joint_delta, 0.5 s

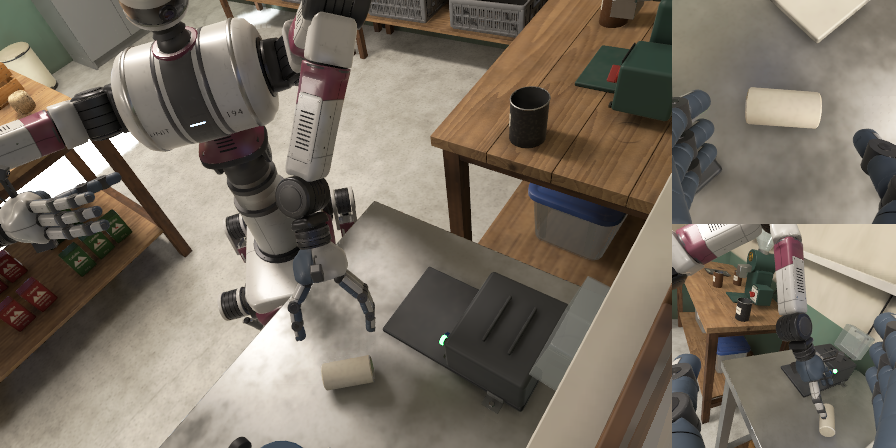R joints 120 57 77 103 6 -57 -13, 481 -88 1259, -18 98 -7, 92 20 35, 126, tips 0 -75 145, 23 74 147, 0 74 147, -23 74 147. L joints 144 19 20 117 50 28 26, 628 208 973, 64 -2 -76, -2 -100 0, 108, tips 0 64 145, 23 -62 147, 0 -62 147, -23 -62 147. Torso joints 192. Camera 1073 341 1718, -67 -11 -74, 10 97 -23

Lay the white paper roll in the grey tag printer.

R500500500501500500500500 L416504518443451513518501t500500500i500500500m500500500r500500500
